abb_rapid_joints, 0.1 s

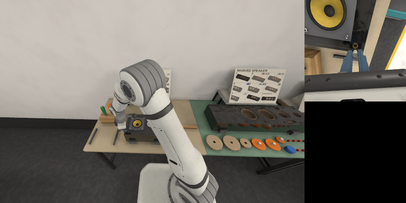R joints -48 33 113 0 34 -57, 383 366 159, 1 1 -100, -97 -26 -1, 12. Torso joints 541. Base. Head 2 44. Camera 6 153 816, 72 3 -70, 4 -100 0
MoveAbsJ [-48.5,32.6,113.3,0.0,33.6,-56.7], vmax, fine, tool0;
g_MoveTo 12.0;
Set_torso [541.0];
Set_base [0.0,0.0,0.0];
Set_head [2.0,44.3];

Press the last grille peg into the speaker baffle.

MoveAbsJ [-47.7,33.6,114.2,0.0,31.7,-57.4], vmax, fine, tool0;
g_MoveTo 0.0;
Set_base [0.1,0.1,0.0];
